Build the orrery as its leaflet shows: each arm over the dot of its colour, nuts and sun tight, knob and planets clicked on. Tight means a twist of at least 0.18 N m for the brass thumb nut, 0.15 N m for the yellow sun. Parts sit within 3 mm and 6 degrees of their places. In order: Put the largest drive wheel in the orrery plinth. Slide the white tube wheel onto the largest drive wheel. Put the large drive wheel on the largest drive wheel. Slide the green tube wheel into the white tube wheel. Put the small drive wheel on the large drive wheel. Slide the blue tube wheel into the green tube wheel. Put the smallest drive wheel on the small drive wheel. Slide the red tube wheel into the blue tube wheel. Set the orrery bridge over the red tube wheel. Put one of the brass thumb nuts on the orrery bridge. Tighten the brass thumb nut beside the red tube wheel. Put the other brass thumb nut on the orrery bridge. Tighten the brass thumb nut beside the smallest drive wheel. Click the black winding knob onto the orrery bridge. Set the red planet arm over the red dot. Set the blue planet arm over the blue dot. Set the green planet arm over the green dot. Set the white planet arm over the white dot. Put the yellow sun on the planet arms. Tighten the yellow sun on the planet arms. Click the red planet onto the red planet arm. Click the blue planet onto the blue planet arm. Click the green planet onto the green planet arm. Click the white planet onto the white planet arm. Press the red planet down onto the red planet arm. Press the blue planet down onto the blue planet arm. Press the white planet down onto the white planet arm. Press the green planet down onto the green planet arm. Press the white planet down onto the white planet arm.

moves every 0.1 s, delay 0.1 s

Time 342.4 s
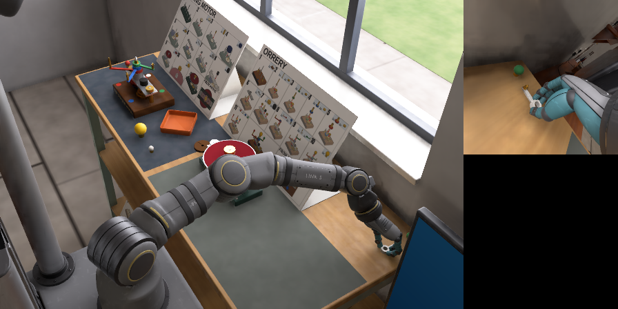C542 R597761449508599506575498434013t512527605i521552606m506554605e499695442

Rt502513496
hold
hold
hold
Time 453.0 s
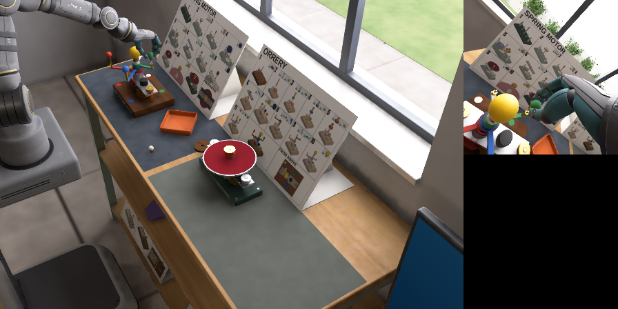C542 R437721615511598514588484545014t513523604i520550606m506551606e359642548

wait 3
R501504499
R502508498
R502510498
R502509499
R501506500
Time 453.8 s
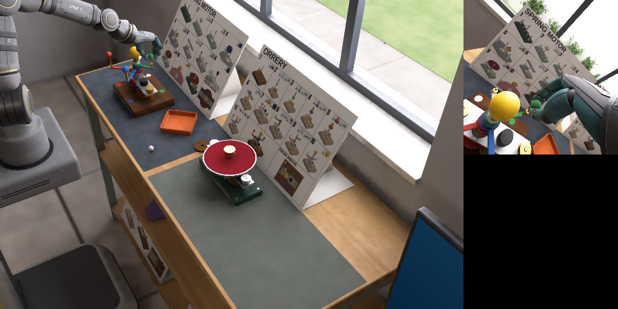C542 R437723615511598514588484544014t513523604i520550606m506551606e359642549

hold
hold
hold
hold
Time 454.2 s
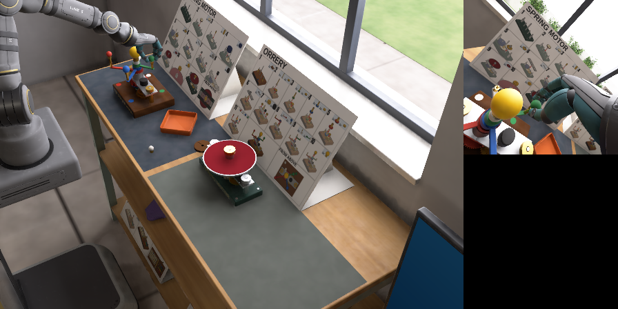C542 R437724615511598514588484545014t513523604i520550606m506551606e359643550

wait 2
R502500502t501509498i499494498m499497499
R503501505t501507498i499496498
R503501505t500502500i500499500m500499500
Rt500499500i500501500m501501500
